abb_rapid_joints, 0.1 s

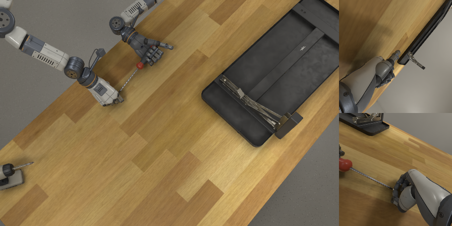R joints 78 12 -119 76 -114 18 -130, 451 92 -3, -17 20 -96, 76 65 0, 0, tips 17 37 106, 19 52 108, 7 44 66, -10 42 59, -22 41 53. L joints -9 29 -48 111 113 99 82, 336 276 93, 71 55 43, -12 -50 86, 0, tips 66 -95 80, 22 -36 65, 4 -33 66, -12 -32 66, -28 -38 70. Torso joints 690. Camera 956 315 1205, -33 -2 -94, 4 100 -3
T_ROB_R: MoveAbsJ [78.1,11.6,-119.3,76.5,-114.2,18.4,-130.3], vmax, fine, tool0;
T_ROB_R: g_MoveTo 0.0;
T_ROB_R: Set_thumb [17.3,37.1,105.6];
T_ROB_R: Set_index [19.1,51.9,107.9];
T_ROB_R: Set_middle [6.8,44.4,65.9];
T_ROB_R: Set_ring [-10.2,41.6,59.0];
T_ROB_R: Set_little [-21.7,40.6,53.4];
T_ROB_L: MoveAbsJ [-9.3,29.1,-48.0,110.8,113.2,99.5,82.1], vmax, fine, tool0;
T_ROB_L: g_MoveTo 0.0;
T_ROB_L: Set_thumb [66.0,-95.0,79.8];
T_ROB_L: Set_index [21.7,-35.8,65.1];
T_ROB_L: Set_middle [4.5,-33.0,66.3];
T_ROB_L: Set_ring [-11.8,-32.0,66.2];
T_ROB_L: Set_little [-27.6,-37.8,69.6];
Set_torso [689.7];

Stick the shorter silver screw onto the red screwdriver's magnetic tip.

T_ROB_R: MoveAbsJ [78.0,11.6,-119.3,76.4,-114.5,18.4,-130.1], vmax, fine, tool0;
T_ROB_R: Set_thumb [17.8,39.9,104.5];
T_ROB_R: Set_index [20.1,48.9,105.9];
T_ROB_R: Set_middle [6.8,44.8,64.5];
T_ROB_R: Set_ring [-10.3,41.7,57.8];
T_ROB_R: Set_little [-21.3,40.5,53.1];
T_ROB_L: MoveAbsJ [-9.3,28.9,-47.8,110.9,113.2,99.5,82.6], vmax, fine, tool0;
T_ROB_L: Set_thumb [64.1,-96.0,80.1];
T_ROB_L: Set_index [21.9,-39.1,59.4];
T_ROB_L: Set_middle [5.0,-37.0,59.4];
T_ROB_L: Set_ring [-10.9,-33.5,62.0];
T_ROB_L: Set_little [-27.7,-38.3,68.6];
